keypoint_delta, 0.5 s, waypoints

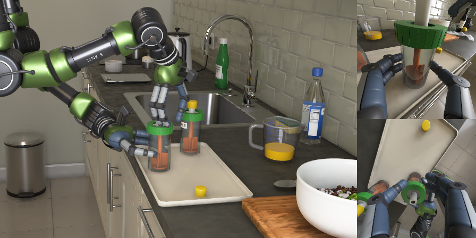R -5 346 1221, 5 100 -3, -65 1 -76, 37, tips 0 -28 146, 12 26 146, -12 27 146. L -38 445 1265, 91 17 -39, -39 0 -92, 51, tips 0 34 145, 12 -34 146, -12 -34 146. Camera 501, 1 27 96, 100 -4 0

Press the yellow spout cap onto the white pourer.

R544561406509496501551496490t500502500i500498500m500496500 L500500500506500513494500486t500466489i500530490m500530490
